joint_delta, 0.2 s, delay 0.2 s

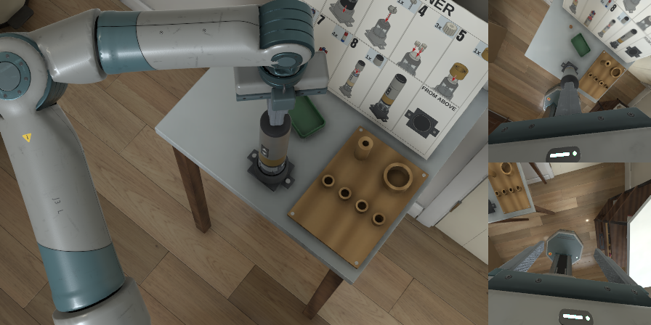R joints 126 20 -80 109 -50 98 -84, 399 -20 330, 0 0 -100, 0 -100 0, 128. L joints -12 119 28 108 121 -93 94, 458 473 260, 0 0 -100, 91 -42 0, 0. Torso joints 619. Camera 202 125 1253, 16 29 -94, 87 -50 -1

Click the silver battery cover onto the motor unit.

L579509509543556455546540
